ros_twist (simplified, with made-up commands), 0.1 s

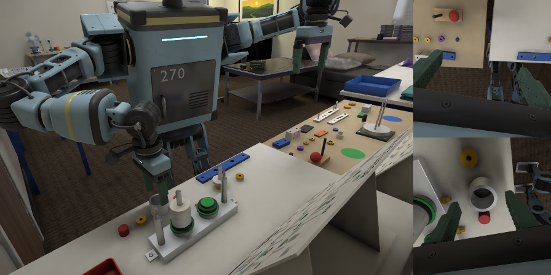R 406 -259 63, 0 0 -100, -98 -17 0, 66. L 394 298 313, 0 0 -100, 0 -100 0, 110. Base. Camera 900 -379 462, -78 44 -45, 51 86 -4

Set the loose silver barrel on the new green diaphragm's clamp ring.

right_twist: {linear: {x: -0.002, y: 0.004, z: -0.086}, angular: {x: 0.00, y: 0.00, z: 0.00}}
right_gripper: {position: 0.066}
left_twist: {linear: {x: 0.000, y: 0.000, z: 0.000}, angular: {x: 0.00, y: 0.00, z: 0.00}}
left_gripper: {position: 0.110}
cmd_vel: {linear: {x: 0.000, y: 0.000}, angular: {z: 0.00}}
